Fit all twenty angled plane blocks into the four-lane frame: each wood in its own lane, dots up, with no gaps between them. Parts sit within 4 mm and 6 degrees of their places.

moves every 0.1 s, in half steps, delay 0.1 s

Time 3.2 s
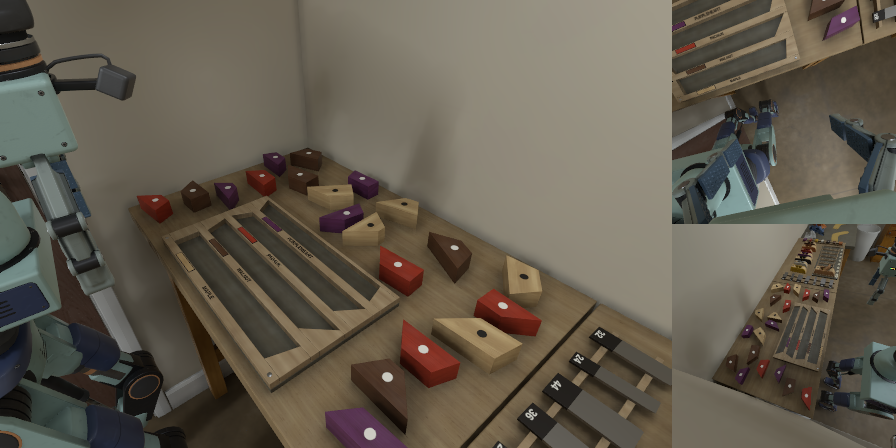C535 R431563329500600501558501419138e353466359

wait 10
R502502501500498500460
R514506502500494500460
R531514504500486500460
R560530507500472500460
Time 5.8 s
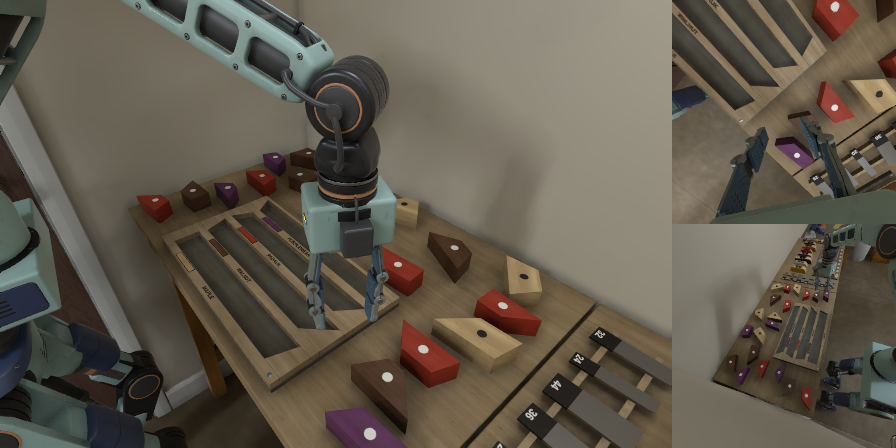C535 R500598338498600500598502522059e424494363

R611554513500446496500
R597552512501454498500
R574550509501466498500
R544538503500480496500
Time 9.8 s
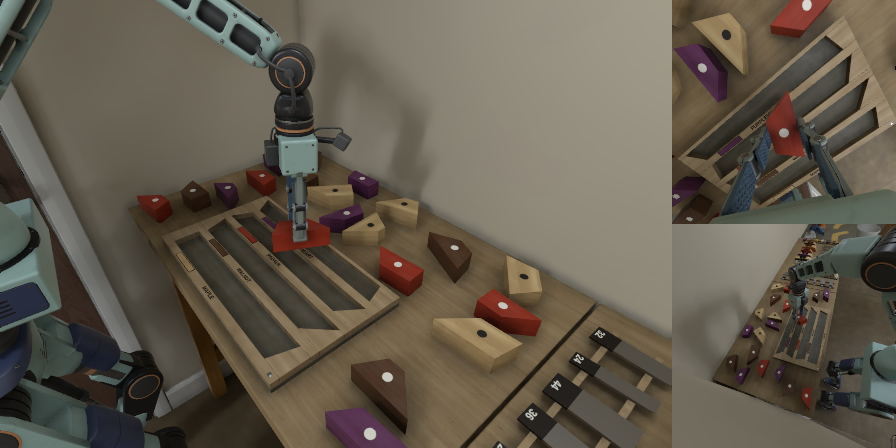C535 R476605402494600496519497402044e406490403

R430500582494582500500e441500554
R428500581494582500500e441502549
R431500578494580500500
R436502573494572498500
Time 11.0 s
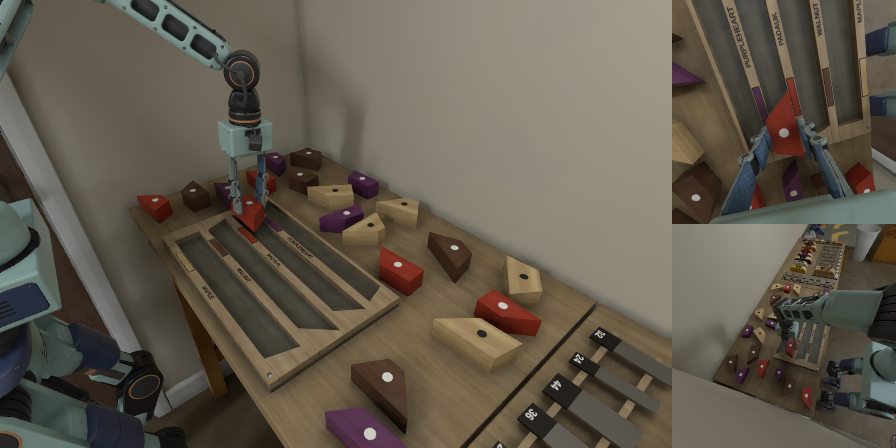C535 R447614435490599494423488437044e382494426

hold
R498502499501502498500
R497506497
R496508498501502498500
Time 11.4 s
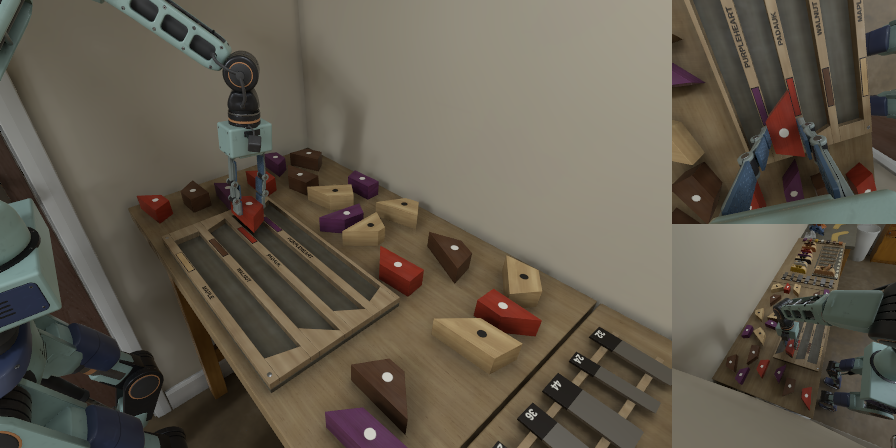C535 R446614434490599494423489438044e382494426

R500510500
R501512503
R505510504501498498500
R499510502505498493500
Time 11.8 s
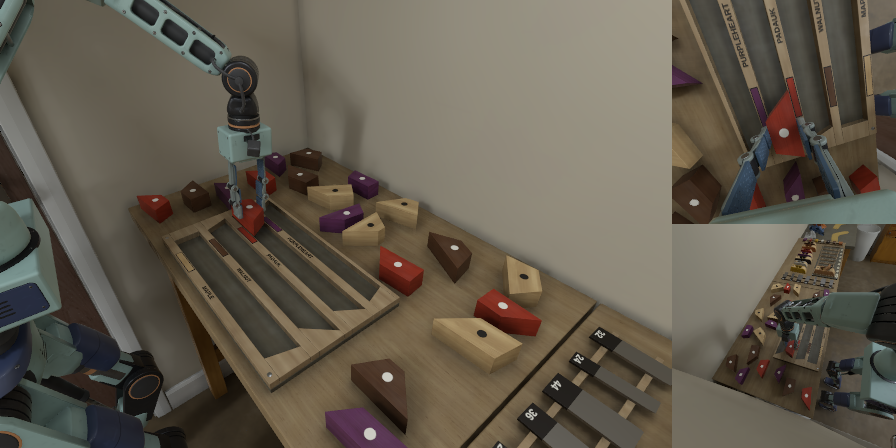C535 R446616434491599495422490438044e383495426

R494512498511500489500
R494512500511500489500e485484489
R494510500506500492500
hold
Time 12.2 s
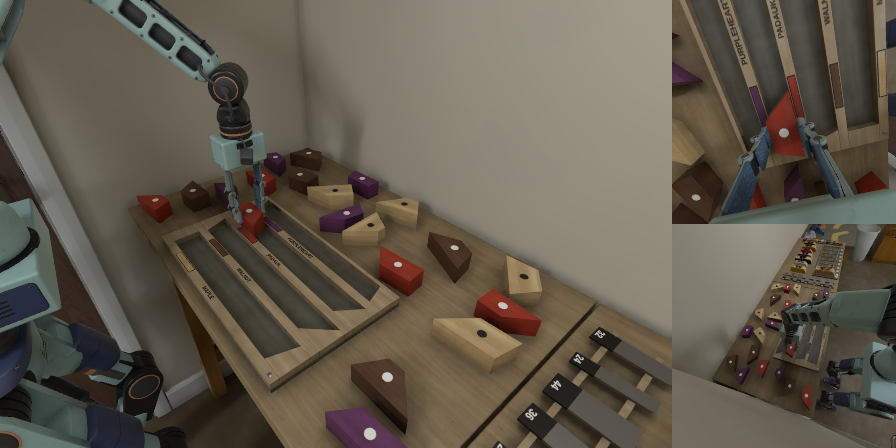C535 R445619434498600501422499438044e381492424

hold
hold
R500502500500500500510
R500502500500500500505
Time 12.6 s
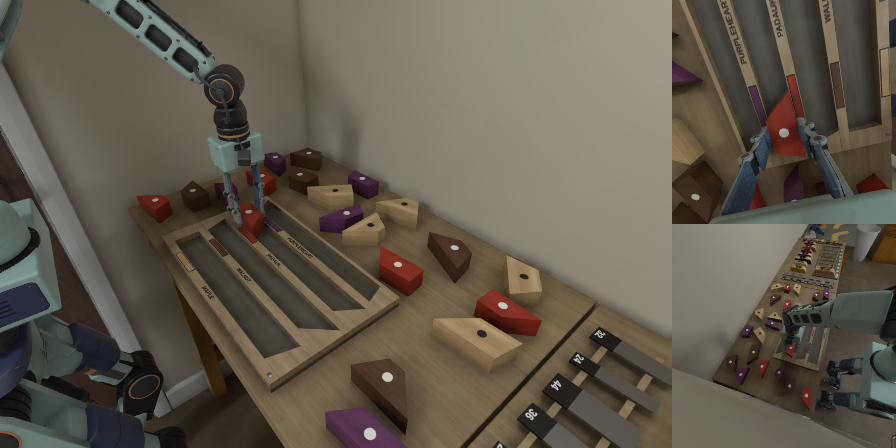C535 R445620434500600501422501438044e380492424

hold
hold
R501498498
R501486498
R500472500
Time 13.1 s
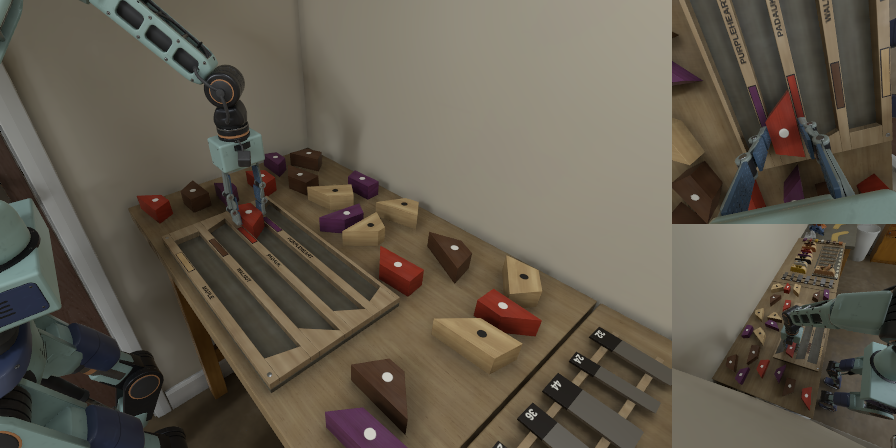C535 R445620434500600501422501438049e380492424

R498464510
R500464522500500500512
R499478549
R500492580
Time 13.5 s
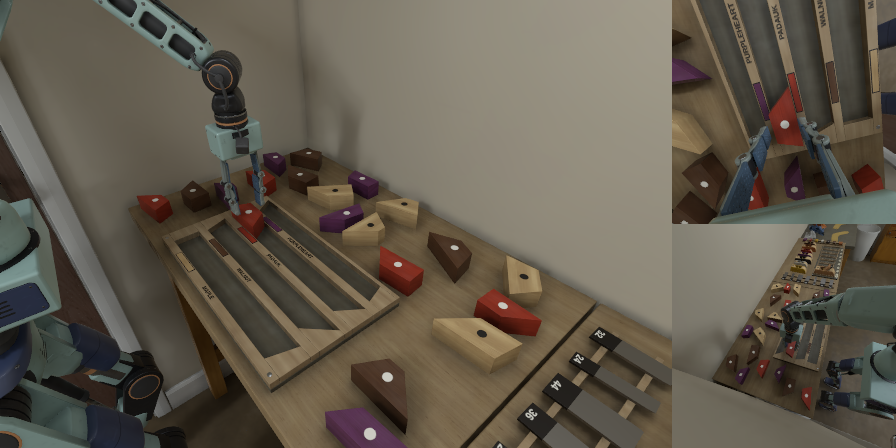C535 R445613436500600502422501438052e377489422

R499500608499502502500
R498500622
R499500629
R498502622500502500500
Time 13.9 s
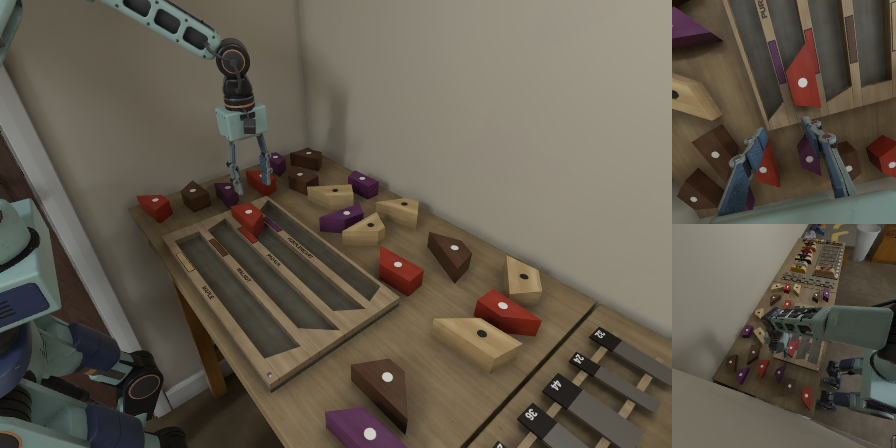C535 R445612458498600501421499438061e375496430

R500508601
R501516578e507546531
R501520546e504532521
R500520522
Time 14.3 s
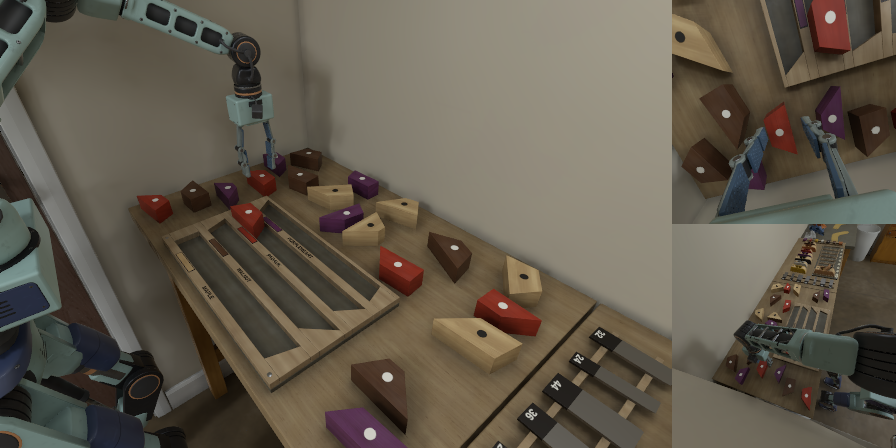C535 R445613480498600500421498439061e377508439

hold
R502502501
R500500500
hold
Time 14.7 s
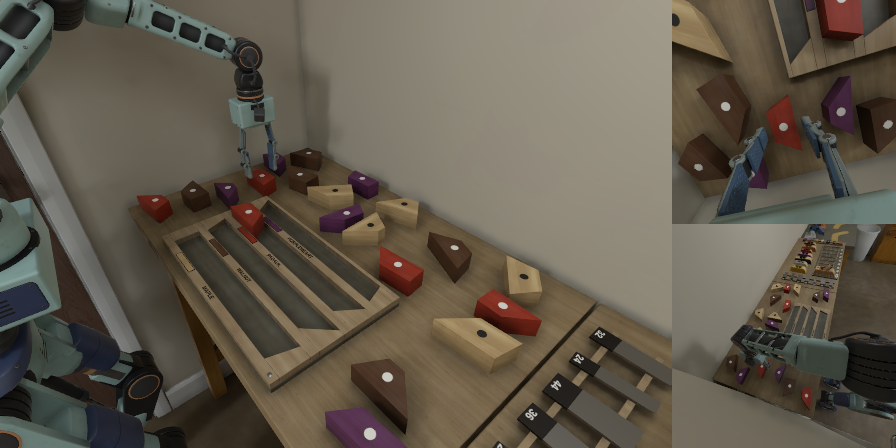C535 R445616483498600501421499439061e377510440

R500502500
R500512500502500501500
R500524500
R500528500503502499500
R500524500501502498474
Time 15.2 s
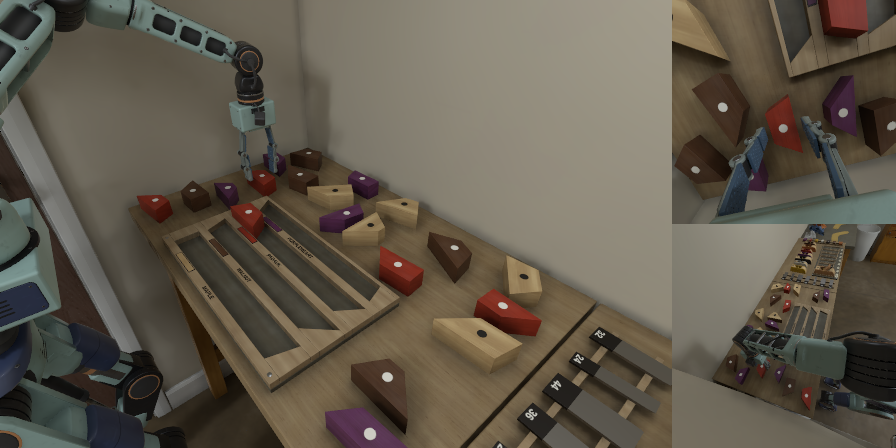C535 R445619483498600502421499439061e378511441

R500516500500500500500
hold
hold
hold
